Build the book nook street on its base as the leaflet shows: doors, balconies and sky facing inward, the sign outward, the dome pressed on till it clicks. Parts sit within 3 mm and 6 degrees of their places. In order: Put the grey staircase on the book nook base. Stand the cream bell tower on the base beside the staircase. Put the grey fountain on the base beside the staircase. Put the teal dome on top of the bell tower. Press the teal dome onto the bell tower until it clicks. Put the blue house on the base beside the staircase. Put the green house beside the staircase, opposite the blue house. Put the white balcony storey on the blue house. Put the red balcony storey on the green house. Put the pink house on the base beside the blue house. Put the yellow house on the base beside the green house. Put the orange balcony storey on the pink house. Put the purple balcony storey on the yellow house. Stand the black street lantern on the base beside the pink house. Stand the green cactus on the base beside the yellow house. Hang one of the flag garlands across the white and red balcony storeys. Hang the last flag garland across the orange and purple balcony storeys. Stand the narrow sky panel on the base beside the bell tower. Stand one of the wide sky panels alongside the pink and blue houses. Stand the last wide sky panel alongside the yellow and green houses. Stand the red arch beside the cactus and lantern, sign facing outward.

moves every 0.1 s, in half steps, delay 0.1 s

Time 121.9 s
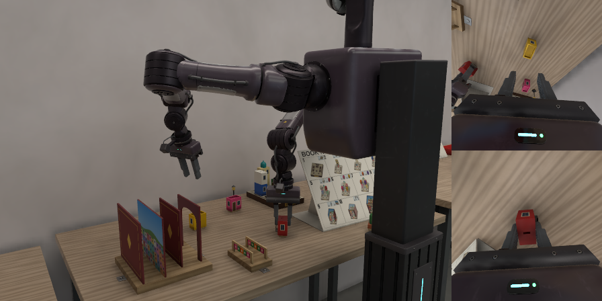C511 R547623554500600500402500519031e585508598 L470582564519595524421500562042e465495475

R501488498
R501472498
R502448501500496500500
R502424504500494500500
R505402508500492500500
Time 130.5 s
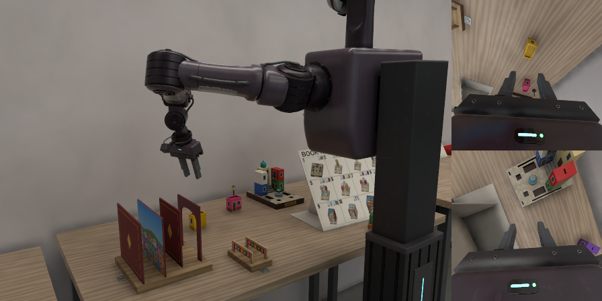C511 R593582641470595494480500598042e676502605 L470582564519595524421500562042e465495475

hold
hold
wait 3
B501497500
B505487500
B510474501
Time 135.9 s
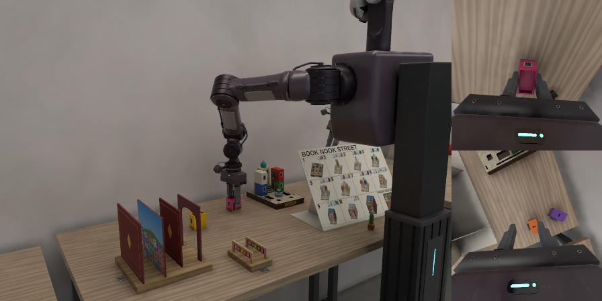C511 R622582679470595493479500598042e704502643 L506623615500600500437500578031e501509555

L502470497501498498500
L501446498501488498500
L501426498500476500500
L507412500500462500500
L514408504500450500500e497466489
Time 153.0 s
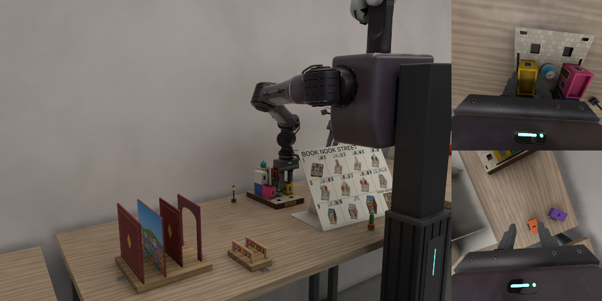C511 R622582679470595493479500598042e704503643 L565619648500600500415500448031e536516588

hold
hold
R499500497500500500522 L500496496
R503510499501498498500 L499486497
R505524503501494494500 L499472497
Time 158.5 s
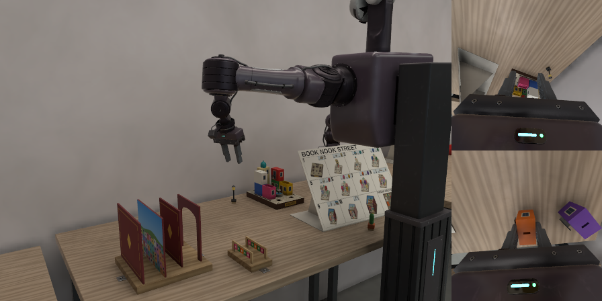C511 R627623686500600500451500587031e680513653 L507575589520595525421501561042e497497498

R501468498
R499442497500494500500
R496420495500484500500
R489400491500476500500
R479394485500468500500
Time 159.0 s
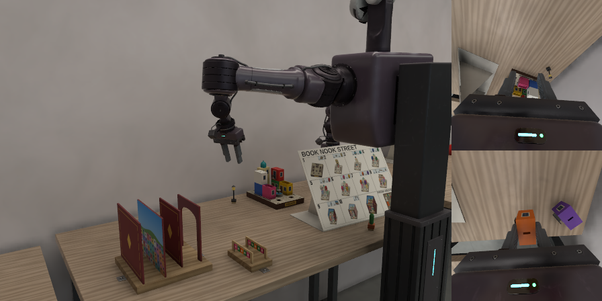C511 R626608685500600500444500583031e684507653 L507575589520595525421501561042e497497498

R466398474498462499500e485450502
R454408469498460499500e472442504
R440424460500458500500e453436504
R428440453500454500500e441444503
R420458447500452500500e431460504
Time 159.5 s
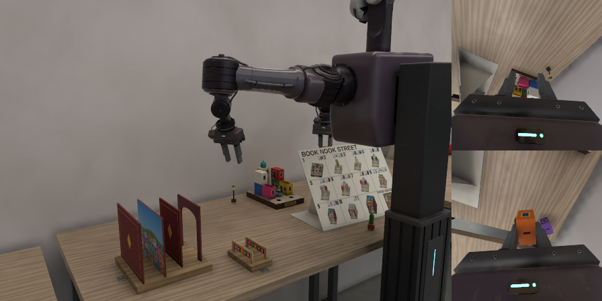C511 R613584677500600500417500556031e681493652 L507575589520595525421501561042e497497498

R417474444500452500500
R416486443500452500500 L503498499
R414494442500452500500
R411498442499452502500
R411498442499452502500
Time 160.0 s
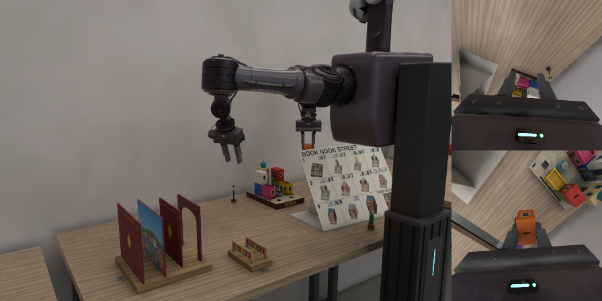C511 R589579662500600500401500513031e661486653 L507575589520595525421501561042e497497498

R412500441500452500500e406492481
R411498442500454500500e405492474
R409500441499456502500e407496468
R410504439501458503500e407504463
R411508442502464501500
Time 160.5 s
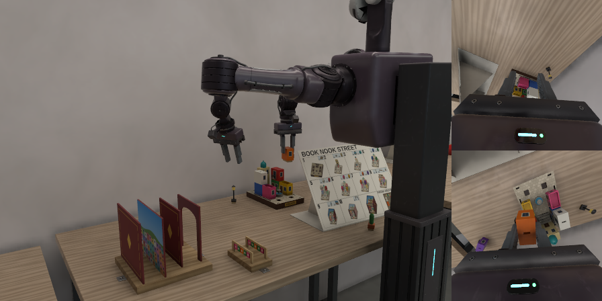C511 R564579646500600500405500469031e636484647 L506575589520595525421501561042e497497498

R418514446500470500500
R438524456499478502500
R460534470501484503500
R482546487
R498558496
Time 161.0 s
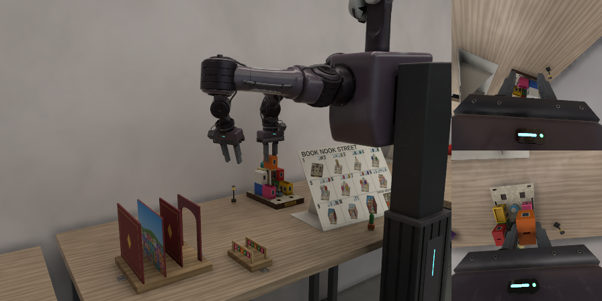C511 R545588634500600500414500448031e615491636 L506575589520595525421501561042e497497498

R503554502
R504546500500500500500
R501534498
R502526497
R506512499
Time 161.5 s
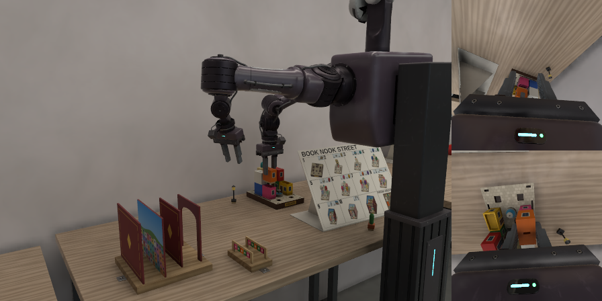C511 R545600634500600500414500448031e613498636 L506575589520595525421501561042e497497498

hold
hold
R503498499
hold
R501500503
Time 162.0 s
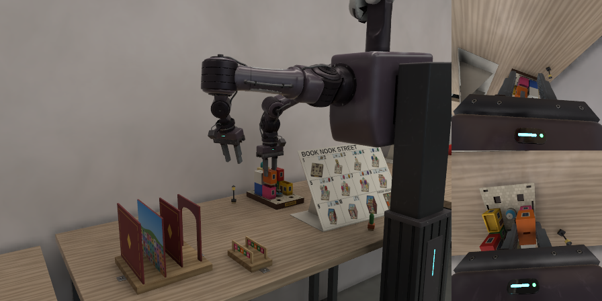C511 R545601634500600500414500448031e613498636 L507575589520595525421501561042e497497498

R500504507
R499504509
R500504507
R501508503
R502512501
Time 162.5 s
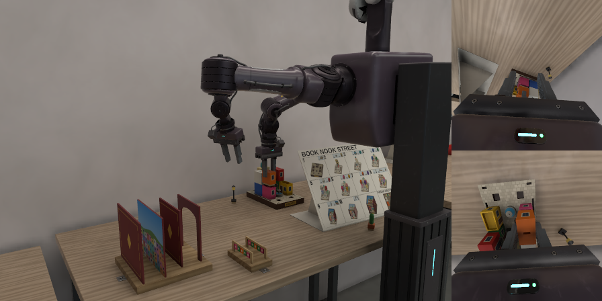C511 R545602636500600500414500448031e612499635 L506575589520595525421501561042e497497498

R503512499
R506512499
R504508500
hold
hold
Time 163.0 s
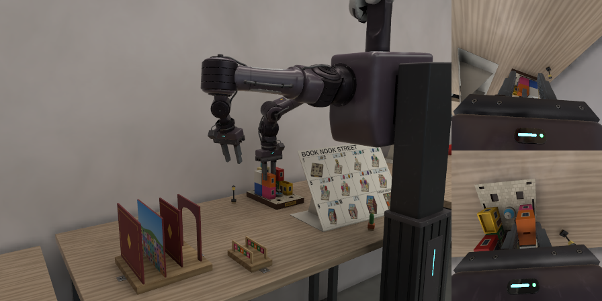C511 R545605636500600500414500448031e612502635 L507575589520595525421501561042e497497498

R503500499500500500511
hold
hold
hold
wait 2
R504496498
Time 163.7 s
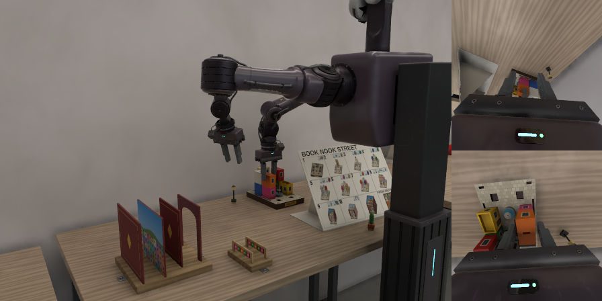C511 R544606637500600500414500448042e612502635 L506575589520595525421501561042e497497498

R504484498
R504472500500500500522
R506460501
R510454504
R526458523500504500500
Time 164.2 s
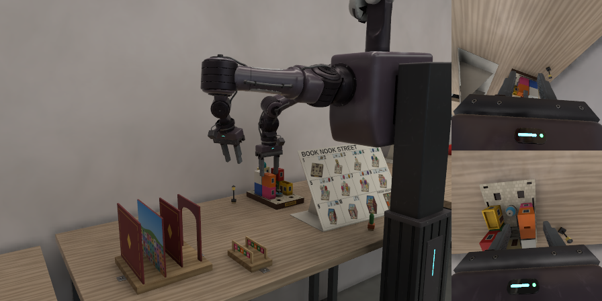C511 R545598637500600500414500448064e614497636 L507575589520595525421501561042e497497498

R546470543500510500500
R567480566500516500500
R582488580500522500500
R586492585500526500500
R586496585500528500500
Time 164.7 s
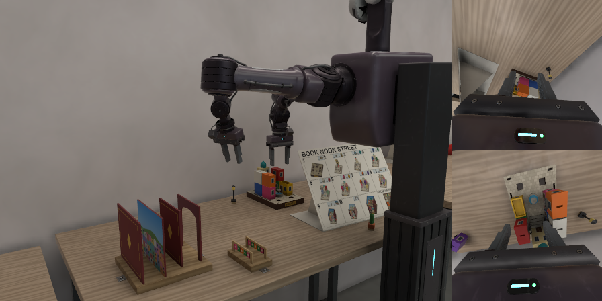C511 R560593653500600500408500461064e627493645 L507575589520595525421501561042e497497498

R585498583500530500500
R585498583500532500500
R585498583500532500500
R583500582500532500500e549502512
R583502582500532500500e544504509
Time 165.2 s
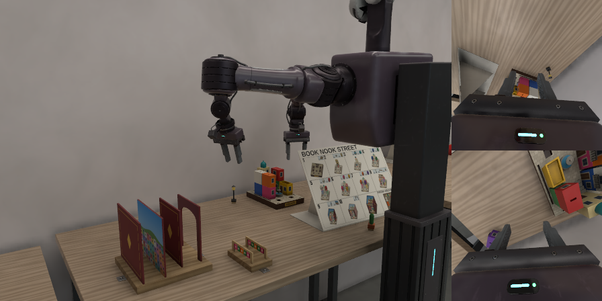C511 R583592676500600500401500490064e647494653 L507575589520595525421501561042e497497498

R585504583500532500500e538508507
R585512583500530500500
R582522580500528500500
R573538569500524500500
R558552558502520501500
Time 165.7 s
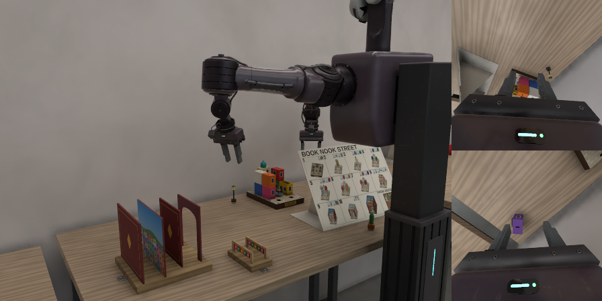C511 R605597699500600499402500518064e658496655 L507575589520595525421501561042e497497498

R539564539503516499500e487558501
R525564520501512498500e478554498
R511550505e479540496
R503530499502502501500e487528499
R501514498e488512497
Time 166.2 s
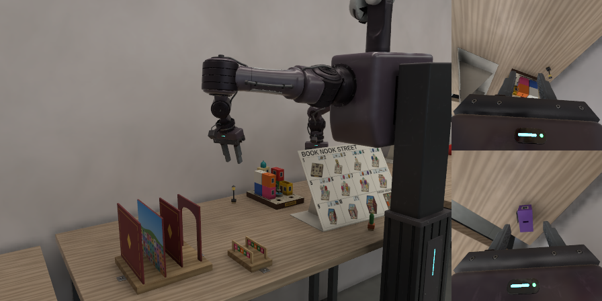C511 R613612707500600500404500529064e656508655 L507575589520595525421501561042e497498498

Re488502497
R501498498
hold
R504504498500500500488
R504524498
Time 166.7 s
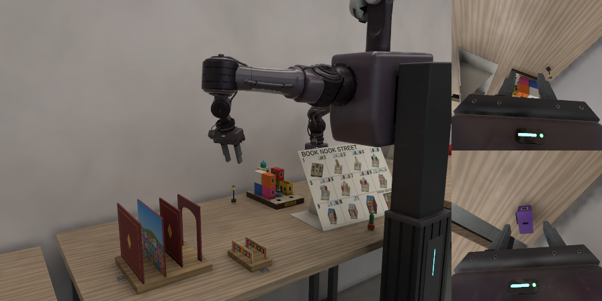C511 R613613707500600500404500529064e656509655 L507575589520595525421501561042e497497498

R505544496
R503544495
R504530498
R504512498
R502502497
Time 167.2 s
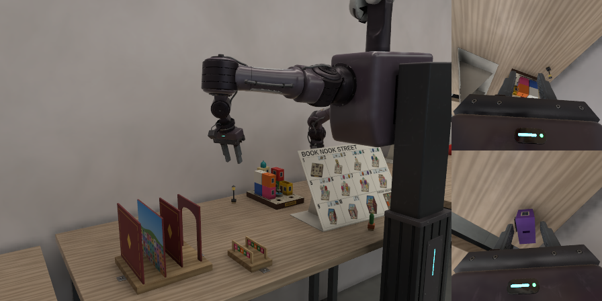C511 R613623707500600500404500529052e653515654 L507575589520595525421501561042e497497498

hold
R502498497500500500460
R502498497500500500460
R502498497500500500460
R504498498500500500460
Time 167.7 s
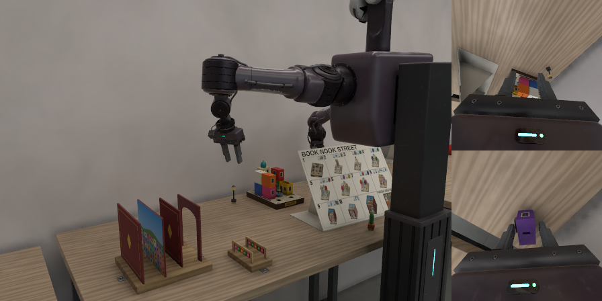C511 R613623707500600500404500529040e653515654 L507575589520595525421501561042e497497498

R504498498500500500467
hold
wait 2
R501484498
R501468498500502500500
R500444496502512501500
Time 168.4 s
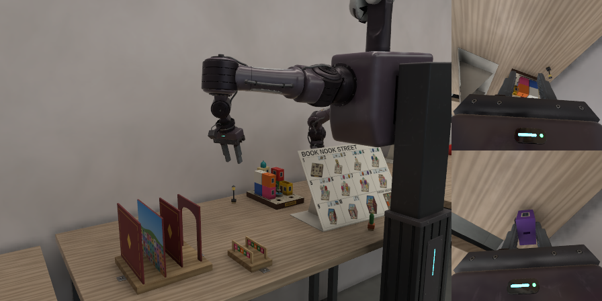C511 R613622707500600500404500529031e653515654 L507575589520595525421501561042e497497498

R501424491500526500500
R496408488500540500500
R490406482500550500500
R484410473498556499500
R478416467497558501500
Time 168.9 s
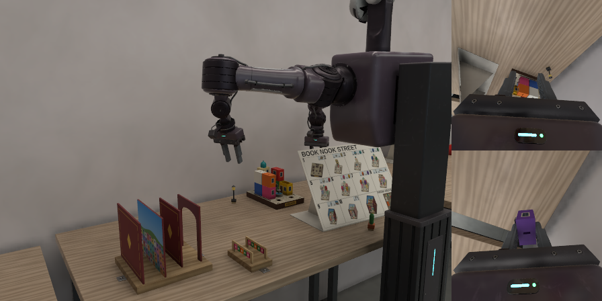C511 R612601705500600501417499555031e662504655 L507575589520595525421501561042e497497498

R470428458500562500500e499462497
R463438449500564500500e487448494
R458450443498566499500e481454493
R455462439497566501500e475466494
R453476435499566502500e474478496
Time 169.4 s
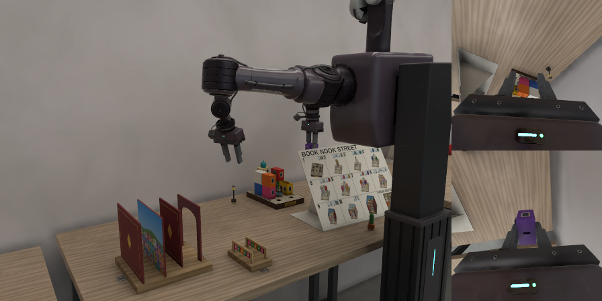C511 R602583693500600501462499593031e663492654 L507575589520595525421501561042e497497498

R451486434500568500500e468480494
R451492434500568500500e465488495
R451496432499566502500e465492495
R449498431499566502500e461496495
R449498431500566500500e451492491
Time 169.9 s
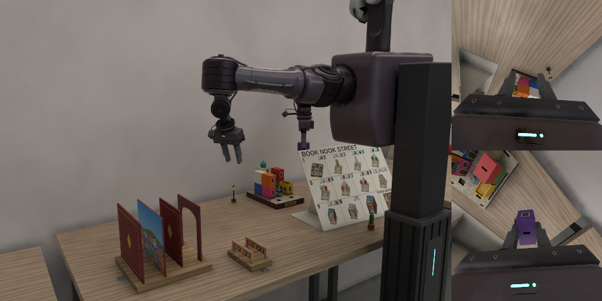C511 R588579675500600500524500597031e656487653 L507575589520595525421501561042e497497498

R447502429500562500500e449502492
R444504427499560502500e450512493
R445510426499554502500
R450516429499548502500
R461524445499536502500
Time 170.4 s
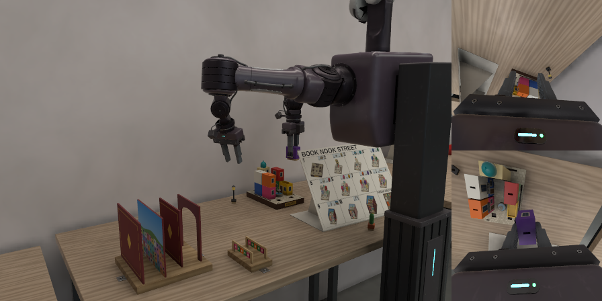C511 R571581654500600500576500565031e641490650 L506575589520595525421501561042e497497498

R474534462500524500500
R488548481500512500500
R499556494
R504554500e491524499
R504546500
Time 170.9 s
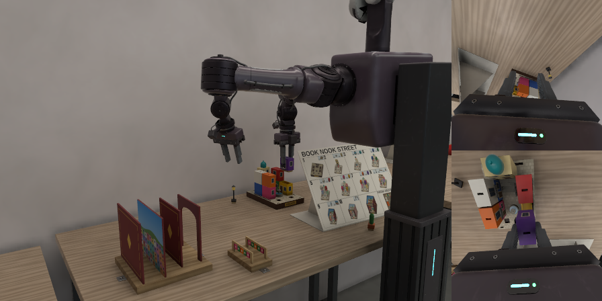C511 R566592647501600500585500552031e635497650 L506575589520595525421501561042e497497498

R503534499
R503524499e496526502
R503512499 Le499496506
hold
hold
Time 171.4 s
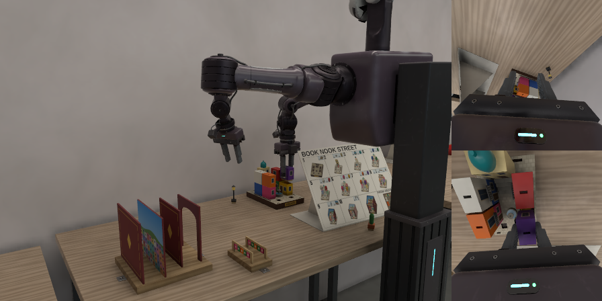C511 R566601647500600500585500552031e634503650 L506575589520595525421500561042e497497498

hold
R502502501500502500500
R500504504
R499504506
R499504506
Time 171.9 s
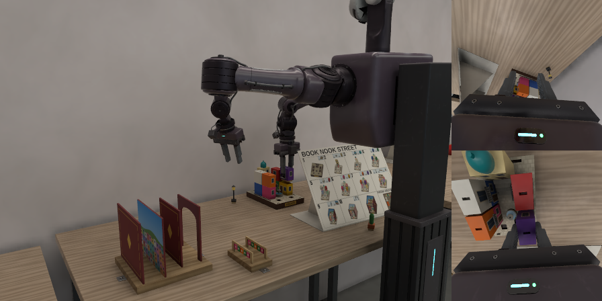C511 R565601647500600500586500552031e634503649 L507575589520595525421501561042e497497498

R501508503
R503510499
R504512500
R504514500
hold
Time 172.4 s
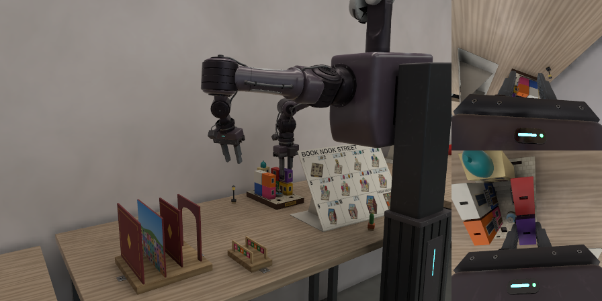C511 R565604648500600500586500552031e633505649 L507575589520595525421501561042e497497498

hold
hold
R503498499500502500511
hold
hold
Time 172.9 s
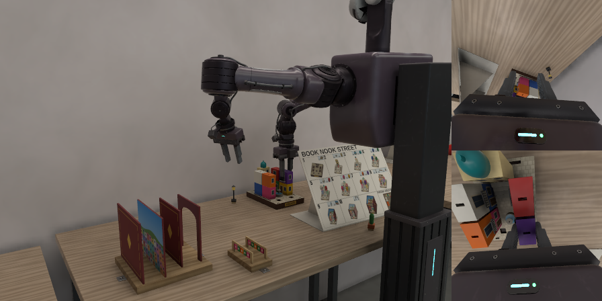C511 R565605649501600500586500551036e633506649 L507575589520595525421501561042e497497498

hold
R504496498 L503498502499500502512
R504486498 L504504509499504502500
R503474499 L505512522499508502500
R504462500e503476502 L506524544495516504500
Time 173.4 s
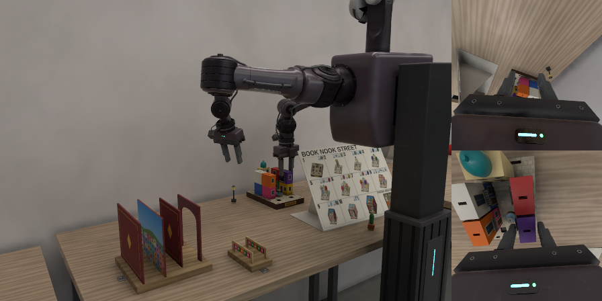C511 R565603648500600500586500551042e633505649 L507576591520595524422500563052e496497500

R511456502502498501500e510472504 L507534561492526509500
R530460509502490501500e530472509 L507540572489538514500e494476635
R554468515502480504500e552472516 L508542578488546516500
R577468520506468506500 L508542578488550519500
R591464524509458508500 L506540577492554521500
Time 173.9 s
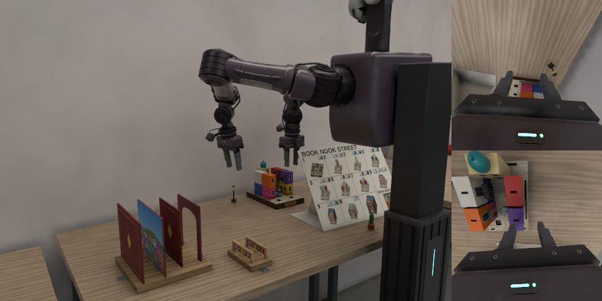C511 R573593651498600502580500560042e641498652 L507587609515598508447501585054e495490529

R594466523509450508500 L505540576493554522500
R591468524508446510500 L502542577495552523500e549524618
R587472523507444511500 L502544577498546522500
R586474521507442511500 L501544574500540519500
R587472519506442513500e623496469 L500540561500532514500e549544568
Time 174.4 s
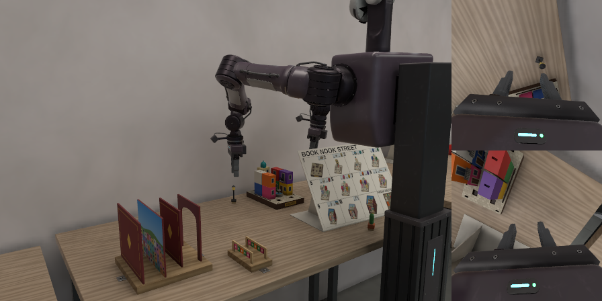C511 R597585658486599506542500591042e674491653 L508599631497600500492500600054e506493562

R587470519503444514500 L500536542501522510500e536544548
R588470517501446513500 L499530521
R588472517500450512500 L497522505
R579474516499460509500 L495512497502500501500
R567478514500470507500
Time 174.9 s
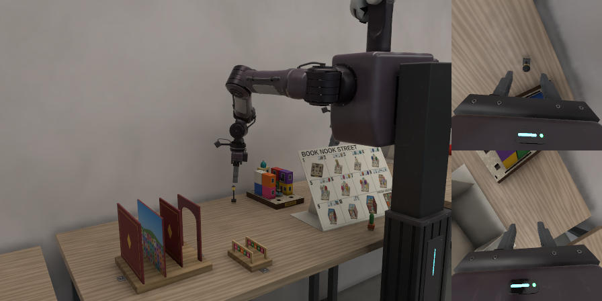C511 R622577664472596498493500600042e707494640 L509607640492600500505500600054e514501573

R546484510501480503500
R527490505500490500500
R512496500500496500500
R504498498
L500498496
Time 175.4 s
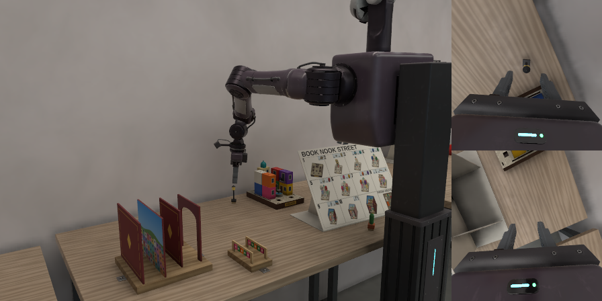C511 R631575666469595494480500598042e716499633 L508608640491600501506500600054e514502573

hold
hold
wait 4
R499498497 L499528494500500500488
L498556496
L498564496500498500500e514558511
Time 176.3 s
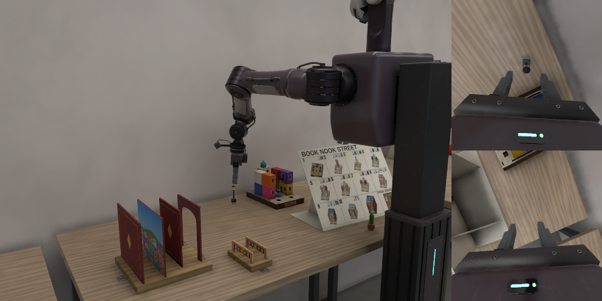C511 R631575666469595494480500598042e716499633 L508610639491600501506500600054e514503573

L499556497
L500550496
L500544496
R499498497 L500536496
L499530497500498500500
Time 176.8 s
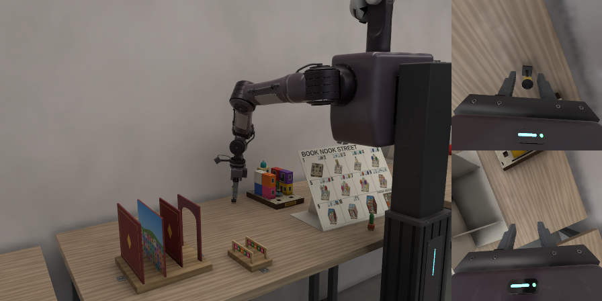C511 R631575666469595494480500598042e716499633 L508625639491600500505500600042e517515576

L499516497
hold
L499498497
L499498497502500501460
L500498496500500500460
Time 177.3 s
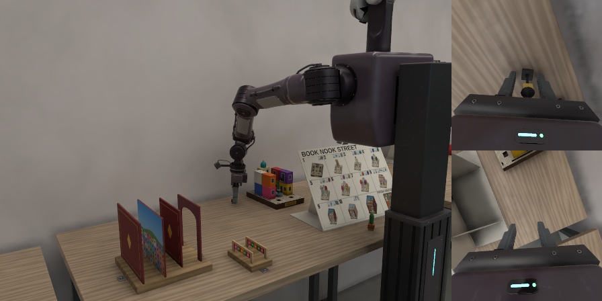C511 R631575666469595494480500598042e716499633 L508630639491600500504500600042e519518577

L499498497500500500460
hold
hold
L500498496501500498467
hold
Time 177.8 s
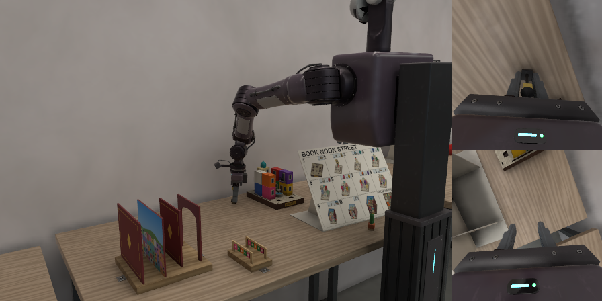C511 R631575666469595494480500598042e716499633 L508630639491600500504500600021e519518577

hold
hold
hold
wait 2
L499486497
L500468496500502500500
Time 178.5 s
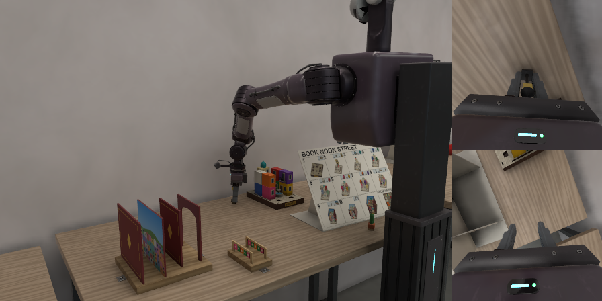C511 R631575666469595494480500598042e716499633 L508630639492600500504500600021e519518576

L502446497499508502500
L505426496500516500500
L510408495500526500500
L518400490500534500500
L529404487500540500500
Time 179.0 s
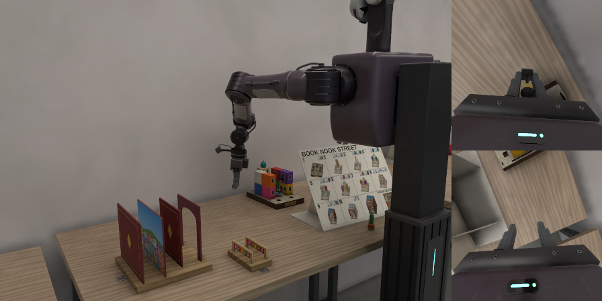C511 R631575666469595494480500598042e716499633 L510611639491600502520500598021e513507573

L540414485498542499500e493436484
L554432482498542499500e503444492
L565448479498542499500e503458492
L579466476500544500500
L588478472500544500500
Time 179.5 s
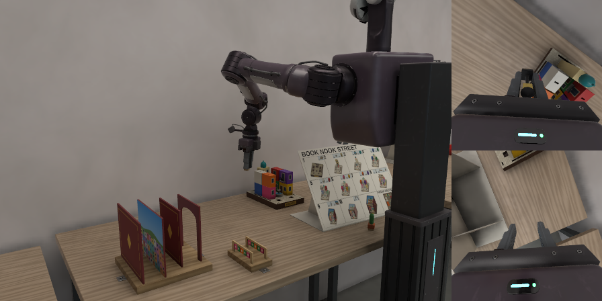C511 R631575666469595494480500598042e716498634 L524591635493600505557500582021e511490567

L595492469500542500500
L596500470498540499500
L590504473498534499500
L576508477501526498500
L551518482501516498500
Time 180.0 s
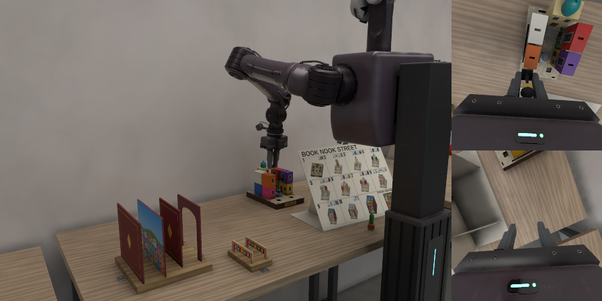C511 R631575666469595494480500598042e716498634 L549591628495600507582501557021e514487569

L529530487500508500500e514512518
L511548493e513522520
L502560497
L499562497501500498500
L499554497
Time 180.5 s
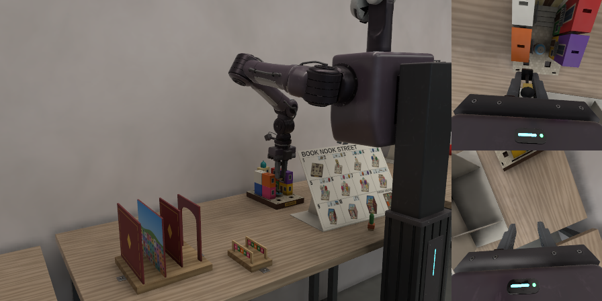C511 R631575666469595494480500598042e716498634 L555603626495600507586500552021e517492574

L499546497
L499542497
L499542497
L499540497
L499532497
